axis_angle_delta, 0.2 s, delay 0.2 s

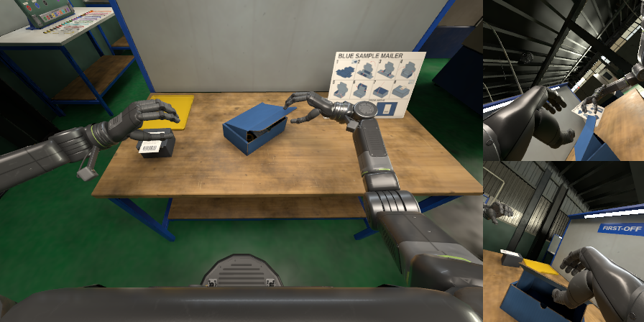R 592 -181 1039, 18 76 -62, 42 52 75, 43, tips 15 18 124, 21 77 125, 4 76 125, -13 77 122, -27 79 109. L 425 192 1118, 38 -78 -49, -10 49 -86, 47, tips 15 -16 124, 21 -78 125, 4 -78 125, -12 -79 122, -28 -80 109. Base. Head 0 52. Camera 73 1 1426, 61 0 -79, 0 -100 0

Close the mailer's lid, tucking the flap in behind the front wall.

right position: 0.2 1.0 -0.8; rotation: -0.87 0.47 -0.14 0.4; gripper: 3.4; thumb: 0.0 0.5 0.0; index: 0.0 -0.5 0.0; middle: 0.0 -0.5 0.0; ring: 0.0 -0.5 0.0; little: 0.0 -0.4 0.0
left position: 0.0 0.0 0.0; gripper: 4.7; thumb: 0.0 0.0 0.0; index: 0.0 -0.1 0.0; middle: 0.0 0.0 0.0; ring: 0.0 0.1 0.0; little: 0.0 0.0 0.0
base: 0.0 0.0 0.0
